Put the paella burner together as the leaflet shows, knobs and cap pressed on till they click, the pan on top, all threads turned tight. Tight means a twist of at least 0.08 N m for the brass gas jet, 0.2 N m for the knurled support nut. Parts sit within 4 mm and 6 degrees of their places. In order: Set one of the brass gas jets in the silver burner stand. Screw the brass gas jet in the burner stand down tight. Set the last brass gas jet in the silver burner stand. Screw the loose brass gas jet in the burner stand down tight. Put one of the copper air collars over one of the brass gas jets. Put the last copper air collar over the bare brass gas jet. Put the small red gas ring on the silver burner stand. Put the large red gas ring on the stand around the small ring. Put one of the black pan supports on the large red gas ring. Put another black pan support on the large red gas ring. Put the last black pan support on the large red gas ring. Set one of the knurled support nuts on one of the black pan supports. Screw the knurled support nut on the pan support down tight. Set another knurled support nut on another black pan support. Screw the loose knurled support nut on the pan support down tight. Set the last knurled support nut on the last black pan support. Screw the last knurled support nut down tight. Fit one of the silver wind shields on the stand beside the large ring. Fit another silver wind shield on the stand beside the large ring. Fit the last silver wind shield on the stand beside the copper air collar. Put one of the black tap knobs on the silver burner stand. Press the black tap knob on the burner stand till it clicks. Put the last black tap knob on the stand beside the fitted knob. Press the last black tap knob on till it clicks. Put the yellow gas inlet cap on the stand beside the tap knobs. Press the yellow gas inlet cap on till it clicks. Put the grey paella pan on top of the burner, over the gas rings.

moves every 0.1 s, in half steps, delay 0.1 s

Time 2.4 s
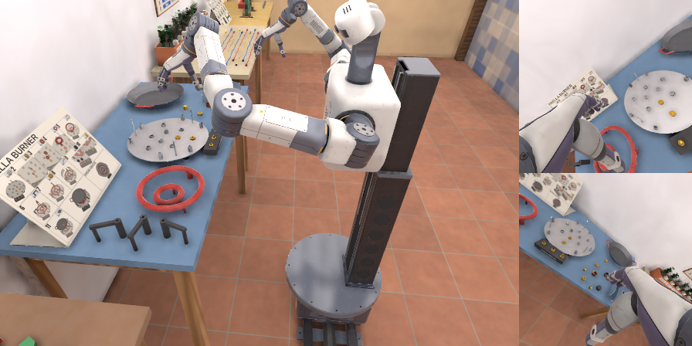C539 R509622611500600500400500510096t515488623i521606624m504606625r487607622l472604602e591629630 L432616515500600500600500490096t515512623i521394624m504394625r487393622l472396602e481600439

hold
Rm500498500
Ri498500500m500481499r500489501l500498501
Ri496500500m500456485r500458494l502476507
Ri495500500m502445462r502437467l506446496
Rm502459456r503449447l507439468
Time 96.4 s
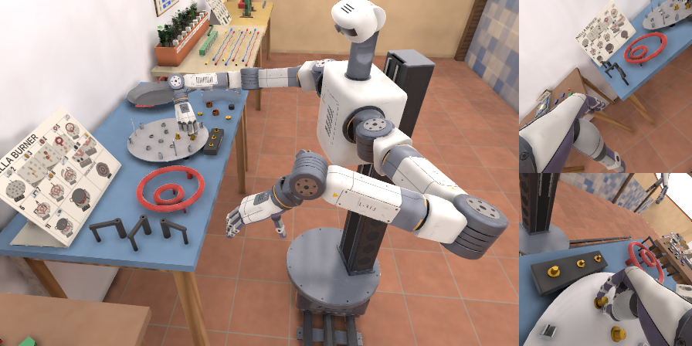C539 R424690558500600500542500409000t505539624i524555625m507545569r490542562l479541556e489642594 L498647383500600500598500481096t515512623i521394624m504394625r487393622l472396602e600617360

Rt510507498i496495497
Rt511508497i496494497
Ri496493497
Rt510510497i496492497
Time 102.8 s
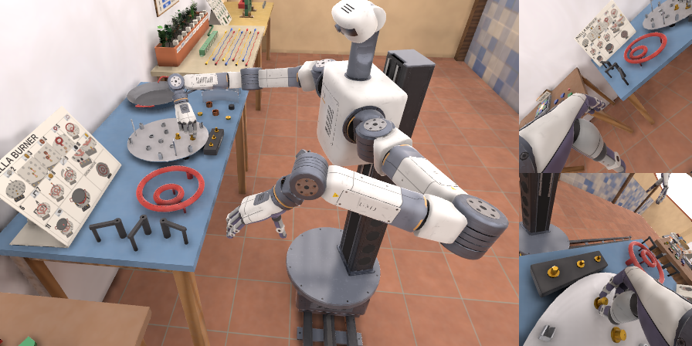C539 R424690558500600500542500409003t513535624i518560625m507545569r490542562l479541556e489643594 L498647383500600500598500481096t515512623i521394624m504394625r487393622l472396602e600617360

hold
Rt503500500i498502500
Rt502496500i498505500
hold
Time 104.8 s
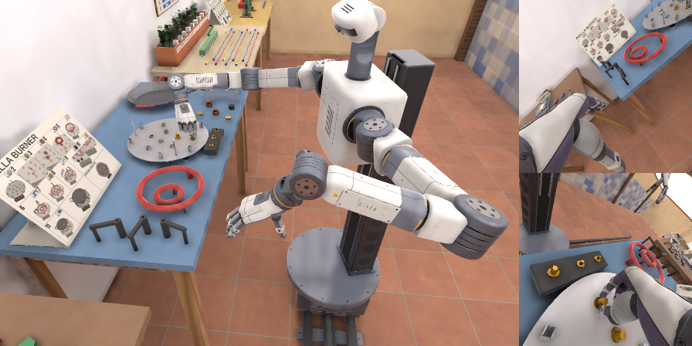C539 R424690558500600500542500409003t513535625i517560625m507545569r490542562l479541556e489643594 L498647383500600500598500481096t515512623i521394624m504394625r487393622l472396602e600617360

Rt504500500i498501500
Rt502498500i498504500
Rt502496500i499505500
Rt499497499i501504499
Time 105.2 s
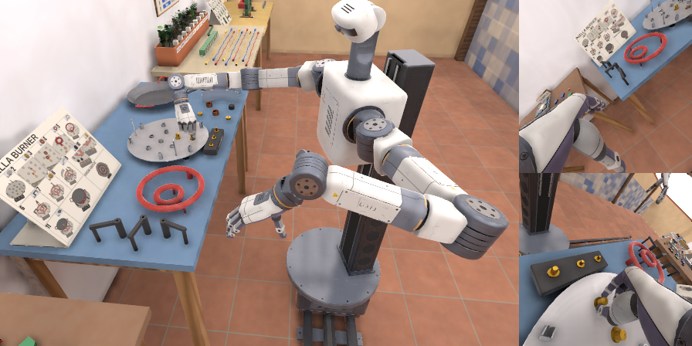C539 R424690558500600500542500409007t516532625i515563625m507545569r490542562l479541556e489642594 L498647383500600500598500481096t515512623i521394624m504394625r487393622l472396602e600617360

Rt493499500i506501500
Rt488503500i510497500
Rt488506500i511494500
Rt493507499i506494499
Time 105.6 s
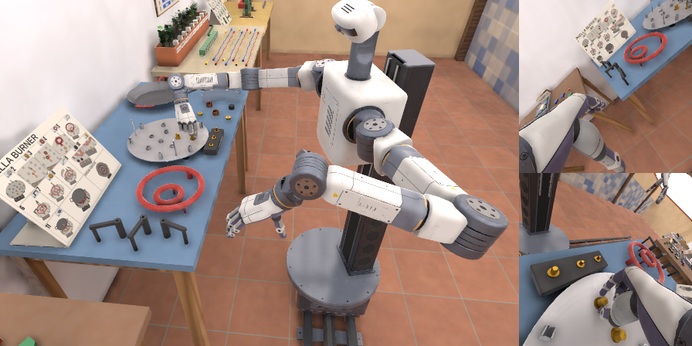C539 R424690558500600500542500409004t503534624i527561625m507545569r490542562l479541556e489642594 L498647383500600500598500481096t515512623i521394624m504394625r487393622l472396602e600617360

Rt501509499i500492499
Rt508511499i496490498
Rt509511498i495489497
Rt510507499i496494498
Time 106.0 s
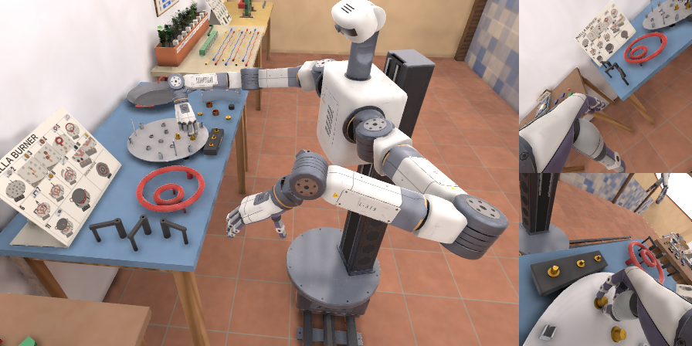C539 R424690558500600500542500409000t505539624i525555625m507545569r490542562l479541556e489642594 L498647383500600500598500481096t515512623i521394624m504394625r487393622l472396602e600617360

hold
Rt510507498i496494497
Rt511508497
Rt511509497i496493497
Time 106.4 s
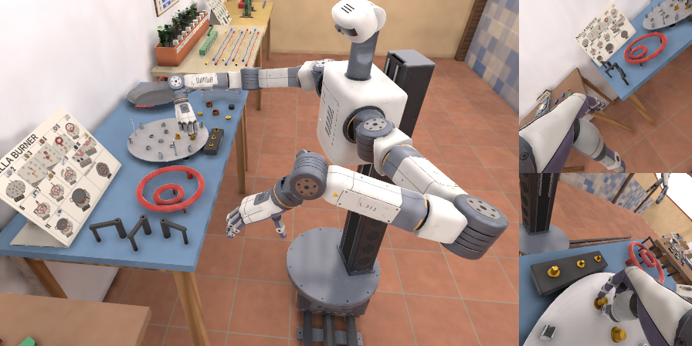C539 R424690558500600500542500409000t507536624i522558625m507545569r490542562l479541556e489642594 L498647383500600500598500481096t515512623i521394624m504394625r487393622l472396602e600617360

Rt511510497i497492497
Rt510512496i497491496
Ri498491497
hold
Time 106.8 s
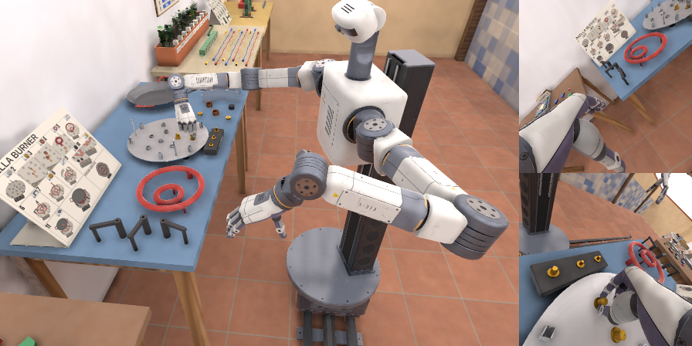C539 R424690558500600500542500409003t514535625i517560625m507545569r490542562l479541556e489642594 L498647383500600500598500481096t515512623i521394624m504394625r487393622l472396602e600617360

Rt503499499i499503500
Rt502496500i499505500
Rt500496500
Rt495498500i504503500
